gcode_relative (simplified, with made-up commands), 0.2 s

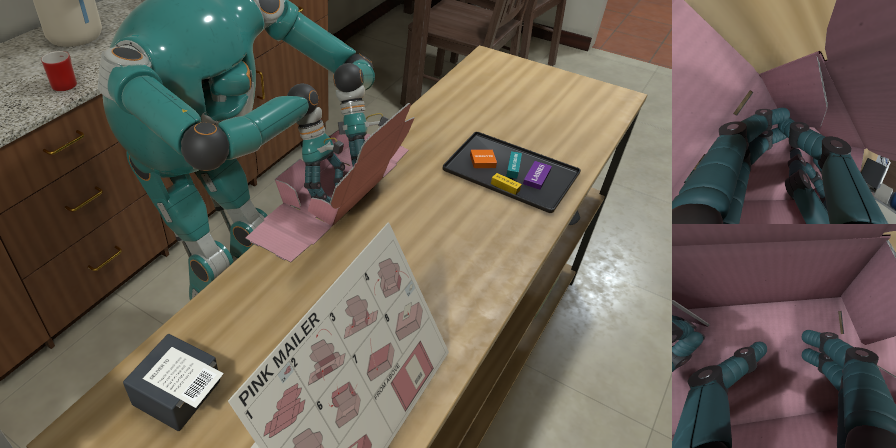R 488 -35 22, 41 -10 -90, -5 -99 9, 38, tips 0 -28 145, 12 28 147, -12 28 146. L 515 61 33, 46 -38 -80, 50 -63 59, 0, tips 0 2 143, 12 -2 145, -12 -2 145. Base. Camera 1178 -984 995, -43 60 -68, 81 58 0

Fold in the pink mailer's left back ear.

T1 G91 G1 X0.0 Y0.0 Z0.0 A0.0 B0.0 C0.0 S46.6
T2 G91 G1 X6.2 Y-3.8 Z-0.2 A0.3 B0.5 C2.9 S0.0
T2 M100 (thumb) 0.0 7.0 5.0
T2 M100 (index) 0.0 -5.1 3.0
T2 M100 (middle) 0.0 -5.6 3.7
